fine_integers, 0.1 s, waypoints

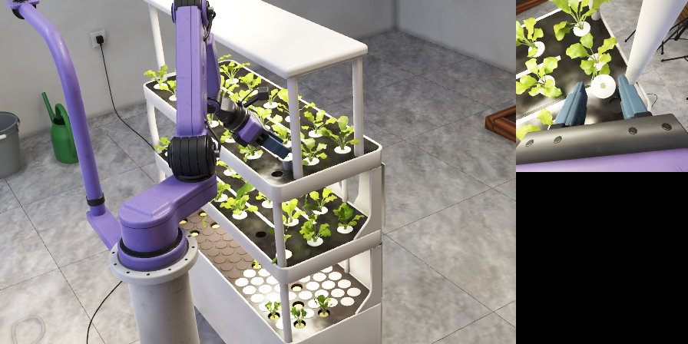R 442 275 62, 68 -19 -71, -26 -97 0, 47. Camera -352 -1125 898, 40 77 -49, 86 -50 -8
44228,27513,6245,27879,-3666,11524,4740

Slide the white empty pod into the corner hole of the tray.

45659,27135,4709,27943,-3547,11471,4740
